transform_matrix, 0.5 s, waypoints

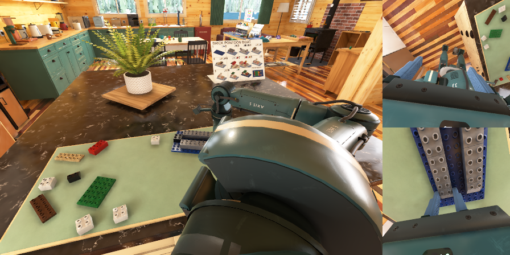R 196 -565 38, 0 -1 -100, 33 -94 1, 31. L 311 166 487, 0 0 -100, 0 -100 0, 110. Base. Head -64 35. Camera 67 -77 460, 36 -74 -57, -90 -44 0
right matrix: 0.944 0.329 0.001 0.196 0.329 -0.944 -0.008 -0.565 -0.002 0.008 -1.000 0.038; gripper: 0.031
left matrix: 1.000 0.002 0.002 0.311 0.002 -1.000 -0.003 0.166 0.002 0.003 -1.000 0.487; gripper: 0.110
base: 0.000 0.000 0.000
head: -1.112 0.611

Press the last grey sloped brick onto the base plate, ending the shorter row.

right matrix: 0.944 0.329 -0.003 0.196 0.329 -0.944 -0.001 -0.565 -0.003 0.000 -1.000 0.027; gripper: 0.000
left matrix: 1.000 0.002 0.001 0.312 0.002 -1.000 -0.002 0.164 0.001 0.002 -1.000 0.487
base: 0.000 0.000 0.001
